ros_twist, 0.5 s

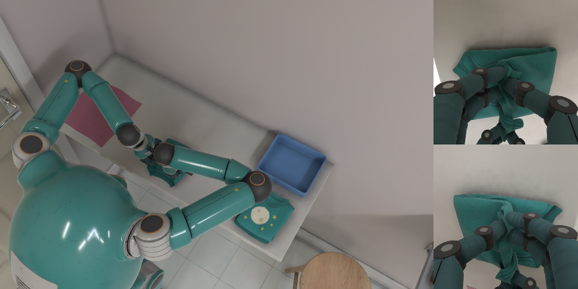R 383 -69 866, 32 9 -94, -95 -3 -32, 0, tips 0 -9 143, 12 8 144, -12 8 145. L 375 31 867, 33 -7 -94, 95 3 32, 0, tips 0 6 142, 12 -8 144, -12 -8 144. Base. Camera -169 -593 2280, 43 28 -86, 56 -83 1

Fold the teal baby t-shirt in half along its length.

right_twist: {linear: {x: -0.005, y: 0.000, z: -0.022}, angular: {x: 0.01, y: -0.02, z: 0.00}}
right_gripper: {position: 0.000}
right_thumb: {thumb_x: 0.000, thumb_y: 0.000, thumb_z: 0.000}
right_index: {index_x: 0.000, index_y: 0.000, index_z: 0.000}
right_middle: {middle_x: 0.000, middle_y: 0.000, middle_z: 0.000}
left_twist: {linear: {x: -0.005, y: 0.000, z: -0.023}, angular: {x: 0.00, y: -0.03, z: 0.00}}
left_gripper: {position: 0.000}
left_thumb: {thumb_x: 0.000, thumb_y: 0.000, thumb_z: 0.000}
left_index: {index_x: 0.000, index_y: 0.000, index_z: 0.000}
left_middle: {middle_x: 0.000, middle_y: 0.000, middle_z: 0.000}
cmd_vel: {linear: {x: 0.000, y: 0.000}, angular: {z: 0.000}}
